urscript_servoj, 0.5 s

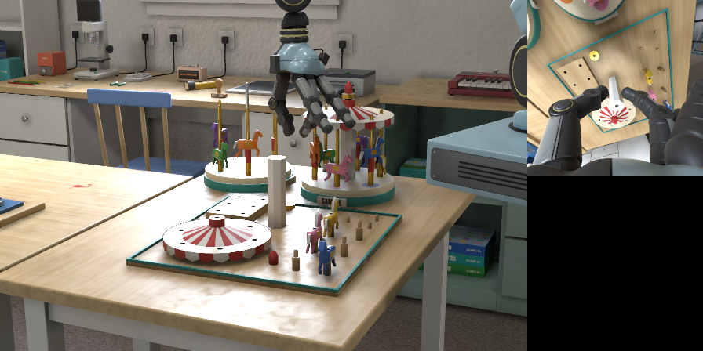R joints 33 33 59 120 -32 50 -133, 565 146 212, -8 5 -100, -100 3 8, 22, tips 0 -24 176, 30 125 157, 0 21 178, -30 119 162. Torso joints 482. Base. Camera -646 1410 575, 70 -67 -26, -70 -72 -1
servoj([0.5758, 0.5822, 1.0285, 2.0881, -0.5550, 0.8694, -2.3293])
rq_move(218)
set_thumb([0.000, -0.024, 0.176])
set_index([0.030, 0.125, 0.157])
set_middle([0.000, 0.021, 0.178])
set_ring([-0.030, 0.119, 0.162])
set_torso([0.482])
set_base([0.000, 0.000, 0.0000])

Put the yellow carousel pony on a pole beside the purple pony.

servoj([0.4900, 0.5762, 1.0409, 2.3166, -0.7328, 0.7477, -2.4043])
set_thumb([0.000, -0.023, 0.176])
set_index([0.030, 0.124, 0.157])
set_ring([-0.030, 0.124, 0.156])
set_base([0.000, 0.000, -0.0001])
